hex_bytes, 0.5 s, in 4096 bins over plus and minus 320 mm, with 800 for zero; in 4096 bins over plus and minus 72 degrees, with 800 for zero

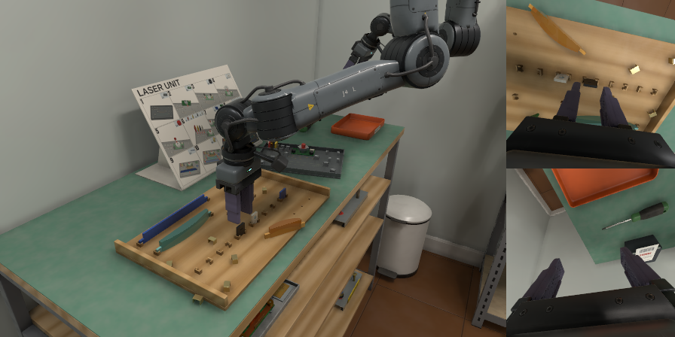R 386 296 1473, -36 88 31, -65 0 -76, 94. L -30 429 666, 0 100 0, -55 0 -84, 35. Base. Camera 499, 0 44 90, 100 0 0

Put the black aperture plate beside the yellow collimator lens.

8008008008008008000007FC7FB8B6800800800A13800800800
